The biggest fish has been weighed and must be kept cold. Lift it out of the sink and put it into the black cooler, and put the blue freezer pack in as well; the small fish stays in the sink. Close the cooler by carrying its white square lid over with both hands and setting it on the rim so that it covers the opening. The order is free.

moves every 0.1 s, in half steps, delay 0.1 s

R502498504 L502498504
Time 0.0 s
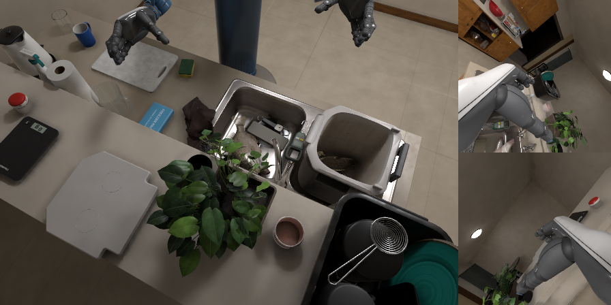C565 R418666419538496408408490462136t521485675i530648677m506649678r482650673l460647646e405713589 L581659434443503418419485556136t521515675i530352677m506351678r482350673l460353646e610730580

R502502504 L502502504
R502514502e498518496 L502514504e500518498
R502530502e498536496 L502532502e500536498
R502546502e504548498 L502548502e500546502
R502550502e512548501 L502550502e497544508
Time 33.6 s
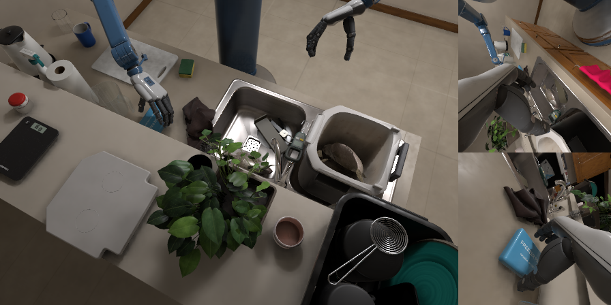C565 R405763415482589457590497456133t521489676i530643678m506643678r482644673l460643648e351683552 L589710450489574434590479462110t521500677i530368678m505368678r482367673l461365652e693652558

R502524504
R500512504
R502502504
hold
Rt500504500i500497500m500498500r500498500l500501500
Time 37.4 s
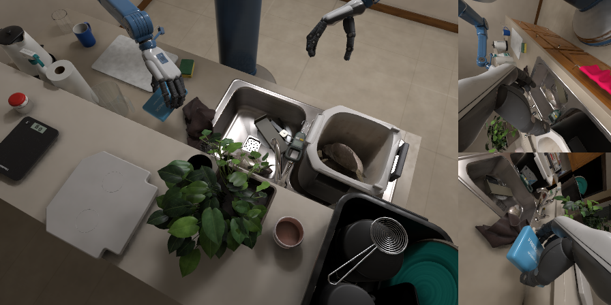C565 R428730418478592467581498441104t522505677i530630678m506631678r483624673l460626655e352685542 L589710450489575434590479462110t521500677i530368678m505368678r482367673l461365652e693652558

R586452486503520490500
R569458491503516492500
R561464494503512492500
R551468495501510492500e501438432
R536478498499506494500t500539497i499476500e499434450
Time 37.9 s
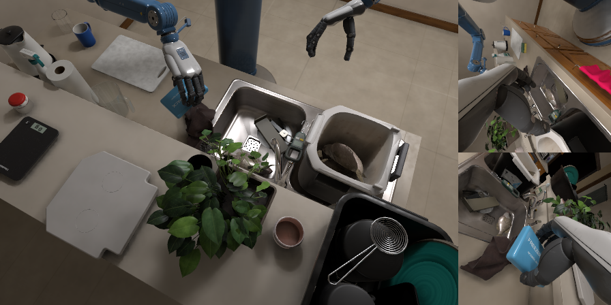C565 R449719414480595475569496428104t522505677i530630678m506631678r483624673l460626655e352673516 L589710450489575434590479462110t521500677i530368678m505368678r482367673l461365652e693652558

R528484499498504496500e498432458
R526486501500504496500e501418454
R520484500500504496500e502428462
R516484500500506496500
R520484498500504496500
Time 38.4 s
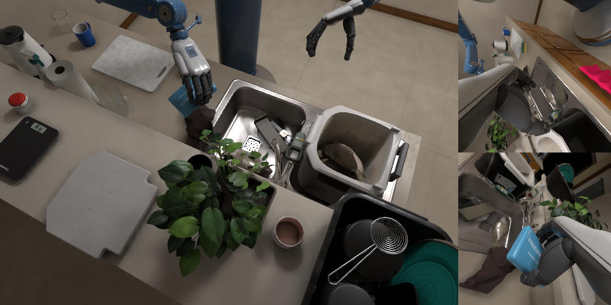C565 R457716412481595477565494424104t521505677i530630678m506631678r483624673l460626655e352654504 L589710450489575434590479462110t521500677i530368678m505368678r482367673l461365652e693652558

R524484498500504496500e522572480
R526484499500504496500e524566476
R537480496500506496500e538584466
R549476491500510496500e553606451
R560474488500512496500
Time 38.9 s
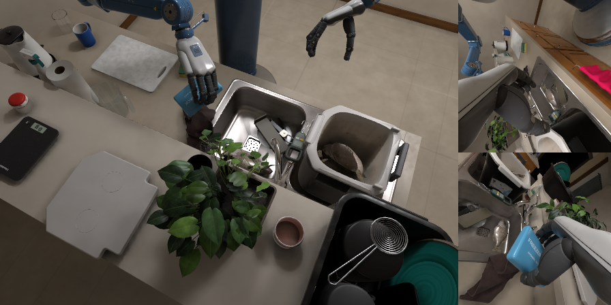C565 R464713411484596479560493420104t520505677i530630678m506631678r483624673l460626655e357668499 L589710450489575434590479462110t521500677i530368678m505368678r482367673l461365652e693652558

R566472484501512494500
R580470480499514492500
R593470475499516492500
R603472472499516492500
R608474467497516492500
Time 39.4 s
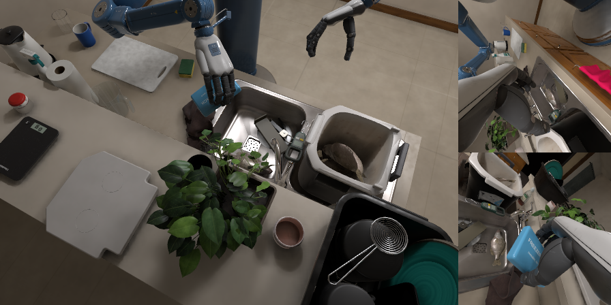C565 R483707406488598483549490413104t520505677i530630678m506631678r483624673l460626655e378692482 L589710450489575434590479462110t521500677i530368678m505368678r482367673l461365652e693652558

R608480465495518491500
R608484465495516491500
R606484464493516491500
R606484464493516489500
R606486464493516489500t502538497
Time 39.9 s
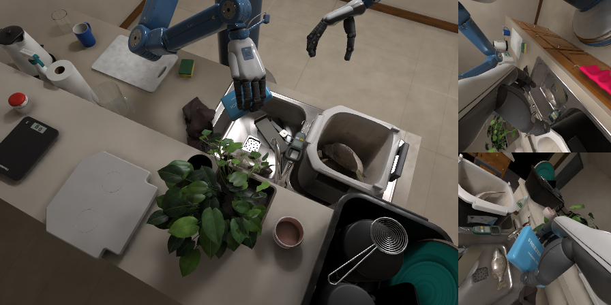C565 R511703396493598482534486407104t520505677i530630678m506631678r483624673l460626655e411704463 L590710450489575434590479462110t521500677i530368678m505368678r482367673l461365652e693652558

R606488462495516489500
R604486462493516489500e612502465
R604486462493516489500e610496469
R604486464493516489500e609494475
R604488464493516489500e610492481
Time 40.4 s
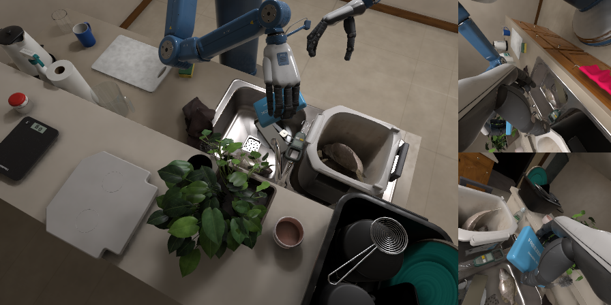C565 R540700386499598480518481403104t520505677i530630678m506631678r483624673l460626655e441706453 L590710450489575434590479462110t521500677i530368678m505368678r482367673l461365652e693652559

R602488462493516489500e606488484
R600492462493516489500e602484488
R596496461493514491500
R592502463493510493500
R586508462493508493500
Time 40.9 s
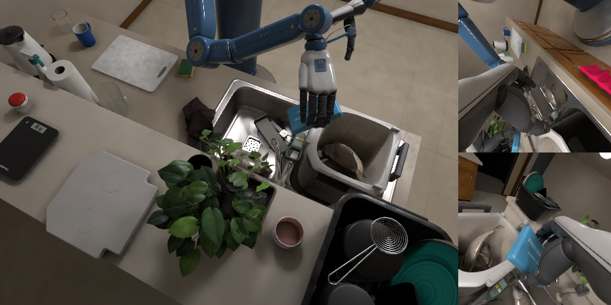C565 R568699376504597477502477403104t520505677i530630678m506631678r483624673l460626655e469702449 L590710450489574434590479462110t521500677i530368678m505368678r482367673l461365652e693652559

R582514464493506493500
R580516464490506495500
R576520465490504495500e570478505
R569530469492504495500t503538497e561482508
R557542472494504495500e553490513
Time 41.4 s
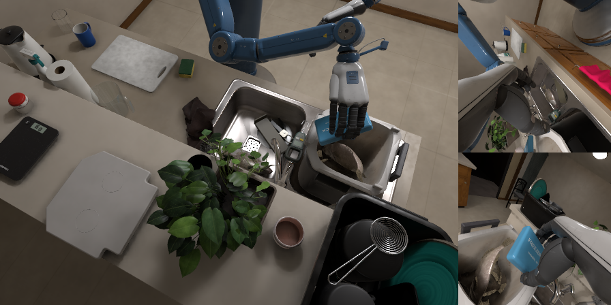C565 R591703366505596473496473404104t520505677i530630678m506631678r483624673l460626655e490697450 L590710450489574434590479462110t521500677i530368678m505368678r482367673l461365652e693652559

R536560483494502495500e535508516
R515570491
R498576498
R494576501
R492576503
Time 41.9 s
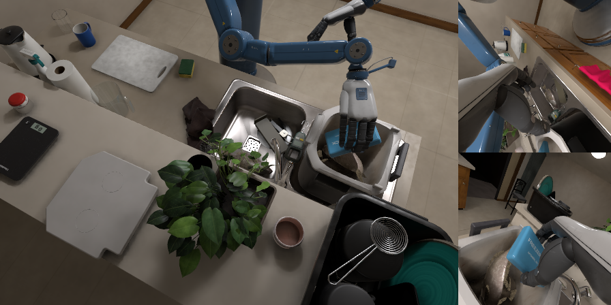C565 R601718361506595471493471404104t521505677i530630678m506631678r483624673l460626655e497699454 L590710450489574434590480462110t521500677i530368678m505368678r482367673l461365652e693652558

R492576503
R494572501e501520514
R496570504e503516512
R494558503e507514511
R496544504e509510511
